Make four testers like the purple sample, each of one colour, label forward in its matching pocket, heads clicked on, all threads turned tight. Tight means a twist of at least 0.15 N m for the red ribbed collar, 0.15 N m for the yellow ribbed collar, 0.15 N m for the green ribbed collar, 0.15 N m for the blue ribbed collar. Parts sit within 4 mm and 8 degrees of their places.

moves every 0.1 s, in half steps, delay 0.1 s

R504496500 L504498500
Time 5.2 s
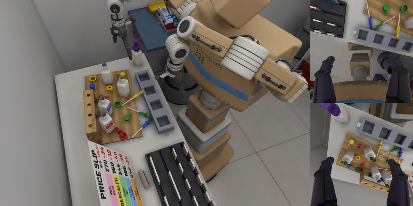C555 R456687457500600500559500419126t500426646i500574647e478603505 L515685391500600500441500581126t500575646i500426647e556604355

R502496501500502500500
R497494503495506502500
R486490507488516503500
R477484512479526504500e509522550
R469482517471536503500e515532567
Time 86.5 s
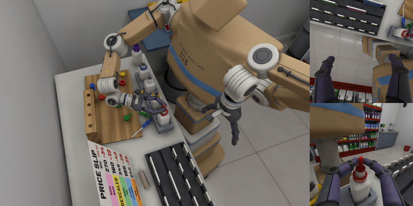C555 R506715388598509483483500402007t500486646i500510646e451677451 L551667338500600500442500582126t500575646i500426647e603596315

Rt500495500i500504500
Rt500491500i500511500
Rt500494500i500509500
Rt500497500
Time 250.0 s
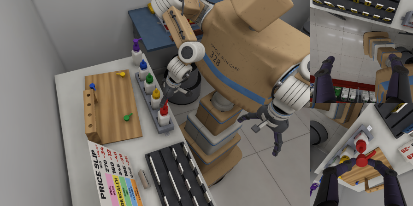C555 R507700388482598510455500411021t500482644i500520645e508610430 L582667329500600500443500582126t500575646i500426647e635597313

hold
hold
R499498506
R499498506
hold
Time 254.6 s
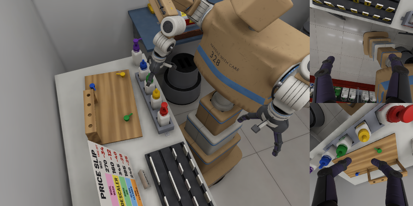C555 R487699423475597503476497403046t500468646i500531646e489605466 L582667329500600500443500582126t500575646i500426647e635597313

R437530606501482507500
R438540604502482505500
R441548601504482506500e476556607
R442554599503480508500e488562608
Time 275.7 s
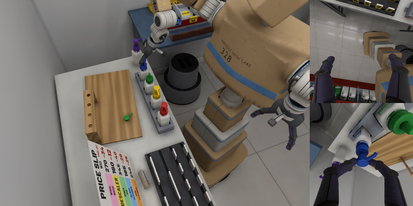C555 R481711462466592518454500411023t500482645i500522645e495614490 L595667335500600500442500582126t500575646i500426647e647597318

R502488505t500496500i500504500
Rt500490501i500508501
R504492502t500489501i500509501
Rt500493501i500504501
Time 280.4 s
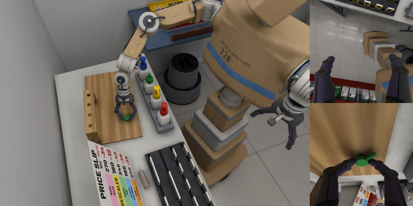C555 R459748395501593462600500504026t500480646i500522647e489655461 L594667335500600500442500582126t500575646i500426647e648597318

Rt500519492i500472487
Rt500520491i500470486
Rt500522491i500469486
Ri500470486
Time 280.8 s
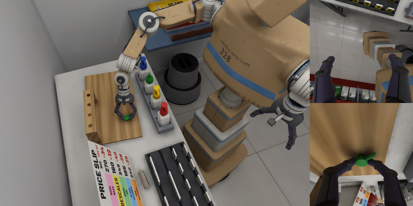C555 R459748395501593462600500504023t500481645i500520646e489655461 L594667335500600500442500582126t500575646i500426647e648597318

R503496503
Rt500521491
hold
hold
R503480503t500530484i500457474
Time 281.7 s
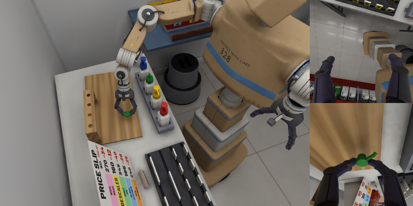C555 R462733399501594466599493486021t500482645i500520646e488646466 L594667335500600500442500582126t500575646i500426647e648597318

R542410555519566476500e498438536
R537432551519560480500e502452520
R530452541516550487500e503468514
R533456540517554490500e503472512
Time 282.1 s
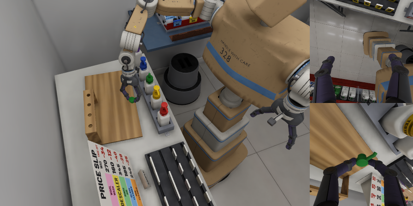C555 R469721408501597476585486449021t500482645i500520646e487636474 L595667335500600500442500582126t500575646i500426647e647597318

R537452546518562493500e505472509
R534456543517558496500e506472507
R530464537515550500500e509468499
R531464539514556504500e514456493
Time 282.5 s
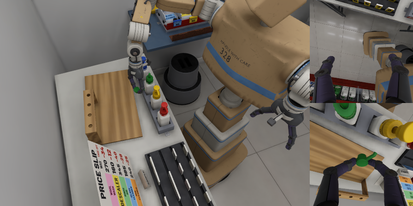C555 R475713417495599487557492418021t500482645i500520646e488629477 L595667335500600500442500582126t500575646i500426647e647597318

R536460544515564506500e522438490
R533464540513558510500e523442486
R529470534510552511500e524450484
R530470537507556514500e528450481
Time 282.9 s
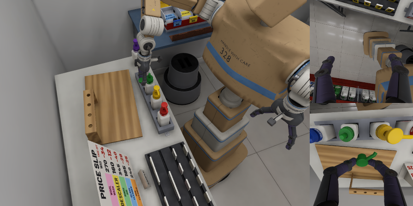C555 R481706426486599500517503402021t500482645i500520646e493617475 L595667335500600500442500582126t500575646i500426647e647597318

R532464542507564520500e535444478
R531462539506560522500e535448478
R529468534503552519500e534456477
R524478530500546520500e527468477
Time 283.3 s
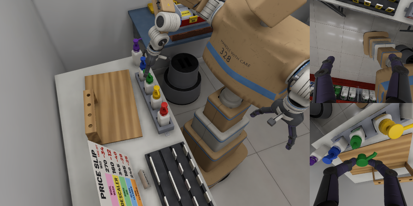C555 R487699434473596512475505403021t500482645i500520646e500606472 L595667335500600500442500582126t500575646i500426647e647597318

R522488529500542520500e527474472
R515504520499530513500e523484473
R509518510499516506500
R505516504
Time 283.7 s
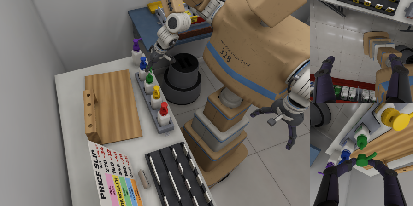C555 R490699438467593518454501411021t500482645i500520646e505602467 L595667335500600500442500582126t500575646i500426647e647597318

hold
hold
R501498503
R501500503
R501508503500498500500
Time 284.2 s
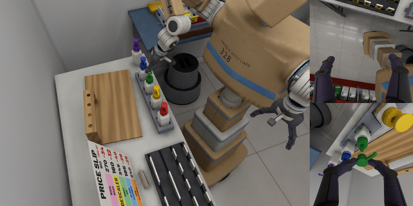C555 R490700438467593519453501412021t500482645i500520646e504603466 L595667335500600500442500582126t500575646i500426647e647597318

R500516504500496500500
R500526504500496500500
R500528504500496500500
R501524503
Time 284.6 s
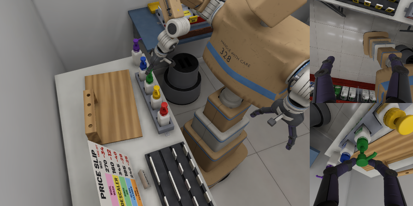C555 R490705438467593518455501411021t500482645i500520646e502606465 L595667335500600500442500582126t500575646i500426647e647597318

R501514503
hold
R503502503
Rt500535479i500448462
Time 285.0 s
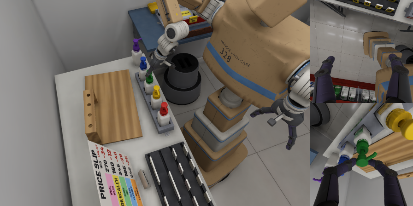C555 R490708438466592518456501410021t500482645i500520646e501608464 L595667335500600500442500582126t500575646i500426647e647597318

R501502503
hold
R501512503
R501522503
R503528503
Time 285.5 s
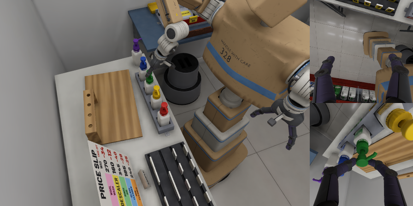C555 R490709438466592518456501410021t500482645i500520646e501609463 L595667335500600500442500582126t500575646i500426647e647597318

R501532503
R500528504t500536478i500449463
R500518504t500529485i500458476
R500494504t500498501i500501501
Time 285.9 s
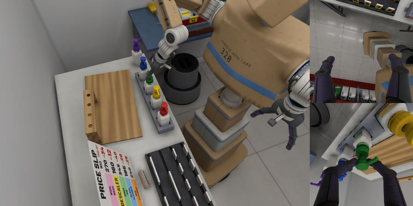C555 R490714438467593518456502410000t500494640i500504639e499612461 L594667335500600500442500582126t500575646i500426647e647597318

R503480503t500480505i500523507
R503476503t500478505i500525507
R502478501t500481504i500524505e508482506
R502486501i500512502
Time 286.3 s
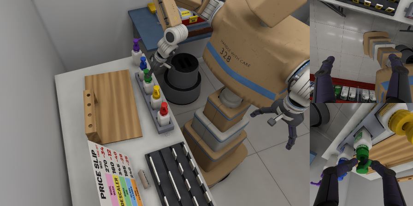C555 R490710438466593518456501410030t500476645i500522646e501609463 L595667335500600500442500582126t500575646i500426647e647597318

R501494503i500504501
hold
hold
hold
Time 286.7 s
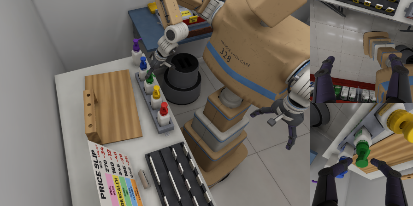C555 R490709438467593518456501410042t500471646i500530647e501608463 L594667335500600500442500582126t500575646i500426647e647597318

R500494500t500504501i500494500
R500490500
R502492501t500505500i500494499
Rt500506500i500494500
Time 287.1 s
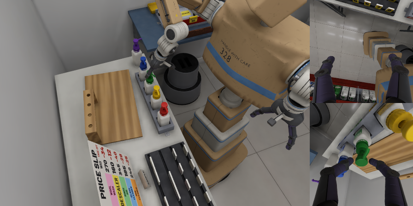C555 R490708438467593518456501410032t500475646i500524647e502608463 L595667335500600500442500582126t500575646i500426647e647597318

Rt500506500i500494500
Rt500505500
Rt500502499i500498499
Rt500513495i500481493
Rt500524489i500465482
Rt500531483i500456473
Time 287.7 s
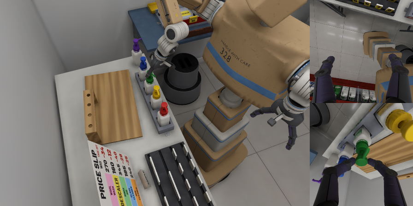C555 R490708438467593518456501410023t500480646i500520646e502608463 L595667335500600500442500582126t500575646i500426647e647597318

hold
Rt500531484
R501496503500502500500t500530485
R501496503498512499500
R500496500498524499500
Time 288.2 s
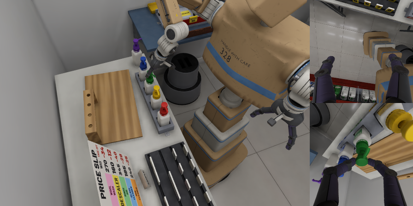C555 R490708438467593518455501411022t500481645i500520646e501608463 L595667335500600500442500582126t500575646i500426647e647597318

R500498500498532499500
R500498500498534499500
R500498500498534499500
R499498502498532499500
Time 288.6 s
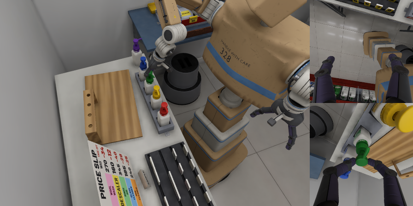C555 R490708438473593525433501425022t500481645i500520646e501609462 L595667335500600500442500582126t500575646i500426647e647597318

R500498500497530501500e491518496
R500498500497530501500e470550504
R499498502498522499500e468550508
hold
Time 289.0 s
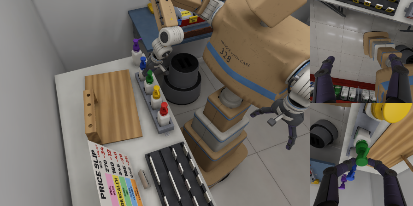C555 R490708437478594528420500440022t500481645i500520646e496617463 L595667335500600500442500582126t500575646i500426647e647597318

hold
hold
hold
hold
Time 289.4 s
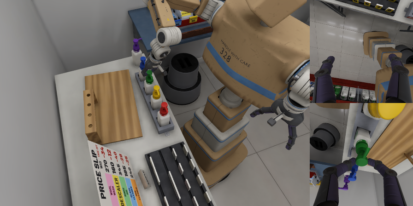C555 R489708438479594528419500441022t500481645i500520646e496617463 L595667335500600500442500582126t500575646i500426647e647597318

R503482497t500523490i500465482
R505464493500502500500t500508497i500487496e518470493
R503436488t500499500i500501500e541438491
R497412486e559418495
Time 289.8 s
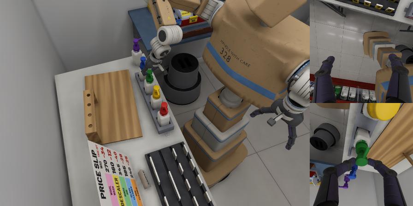C555 R490704436479594529419500441024t500480645i500520646e500610462 L594667335500600500442500582126t500575646i500426647e647597318

R482402492500500500500t500498500i500502500e564420504
R464408502t500496500i500503500e551442507
R465432505t500483500i500516499e537464501
R476458505t500476501i500523500e528476495
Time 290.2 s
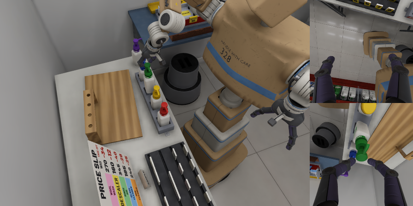C555 R485684435479594528419500441031t500476646i500524647e511597464 L595667335500600500442500582126t500575646i500426647e647597318

R488478503t500481500e518488495
Re504498495
Rt500497500
hold
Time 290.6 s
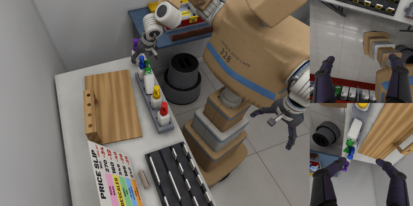C555 R482681435479594529419500441074t500454646i500545647e514595464 L595667335500600500442500582126t500575646i500426647e647597318

hold
hold
R501500503
R500500504
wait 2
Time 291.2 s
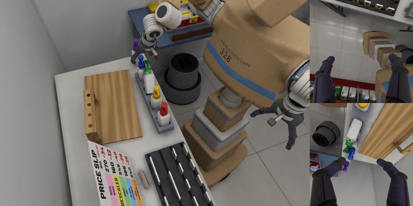C555 R482681435479593529419500441075t500454646i500545647e513595464 L595667335500600500442500582126t500575646i500426647e647597318

hold
B500502497
B500506487
B500512472
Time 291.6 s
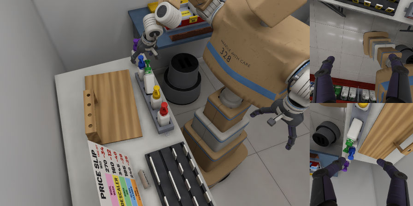C555 R483681436480594529418500443075t500454646i500545647e515595464 L594667334500600500444500583126t500575646i500426647e646597316

B501518458
B502524446
B502528436
B502531430
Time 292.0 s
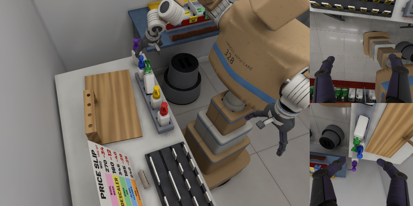C555 R490681446484594532410500456075t500454646i500545647e525595469 L584667329500600500457500590126t500575646i500426647e633597303

B503532426
B503532426
B502531430
B502528436
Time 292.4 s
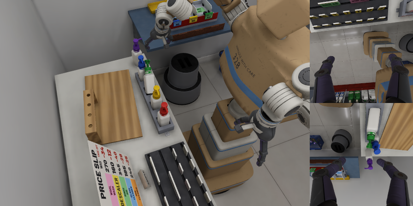C555 R504681459492594535402500478075t500454646i500545647e542595473 L567667322500600500480500598126t500575646i500426647e612597288

B502524445
B501519456
B500513471
B500506486
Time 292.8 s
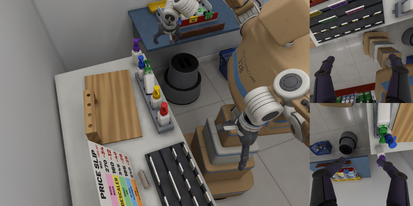C555 R511681464496593535401500489075t500454646i500545647e553595474 L559667321500600500491500600126t500575646i500426647e597597281

hold
hold
hold
R503498499
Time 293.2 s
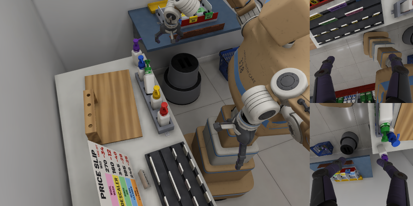C555 R512681465496594535400500490075t500454646i500545647e553595473 L559667322500600500491500600126t500575646i500426647e596597280

hold
hold
hold
R490504509491488505500t500502500i500498500
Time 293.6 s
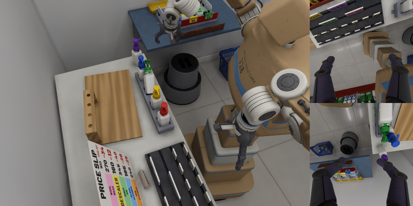C555 R512681464496593535400500490075t500454646i500545647e553595473 L559667321500600500491500600126t500575646i500426647e596597280

R477514514481476509500t500512500i500488500
R475540518471462516500e499534615
R478562517464450524500t500511500i500488500e496568651
R484566513467452527500t500508498i500488498e500588646
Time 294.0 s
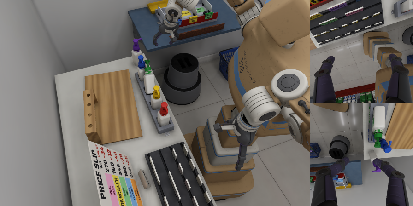C555 R505691467477597510409482462050t500467646i500533647e553602495 L559667321500600500491500600126t500575646i500426647e596597280

R484568506469454530500t500503500i500496500e508604632
R475582493469446541500t500511498i500485497e523632628
R466592483467438551500t500499501i500502501e546660626
R468574488476450546500
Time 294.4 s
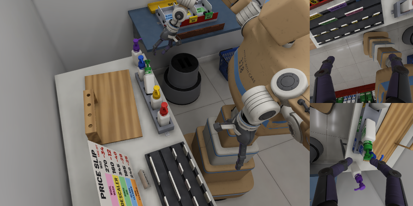C555 R500707464455587479435452441033t500474645i500524645e558629523 L559667321500600500491500600126t500575646i500426647e596597280

R476546496487470536500
R489520495494484519500
R498504495497494507500
hold
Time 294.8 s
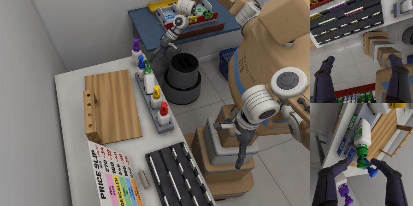C555 R496713463445577467453439436045t500469646i500530647e564639529 L559667322500600500491500600126t500575646i500426647e596597280

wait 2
R503498499
R503498497
R502496496
R502496496
